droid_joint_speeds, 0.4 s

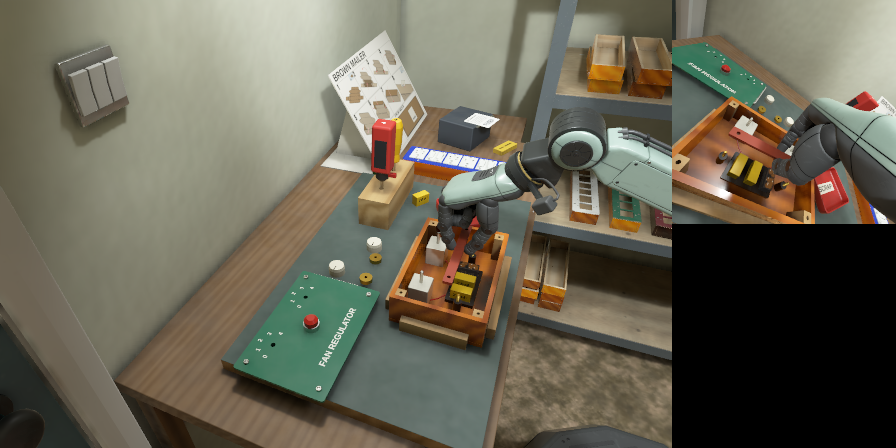R joints -64 -10 121 -6 -71 9, 272 393 119, 4 5 -100, 57 82 7, 5, tips 19 37 148, 22 68 150, 8 53 80, -14 51 72. Torso joints 742. Base. Camera -342 648 649, 80 -5 -60, -10 -99 -6

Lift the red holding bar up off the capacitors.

[0.04, 0.37, -0.45, 0.02, 0.09, 0.00, 1.00, -0.001, 0.008, -0.001, 0.002, -0.005, -0.002, 0.000, 0.000, -0.003, 0.000, 0.000, -0.004, 0.000, 0.000, 0.000, 0.000]
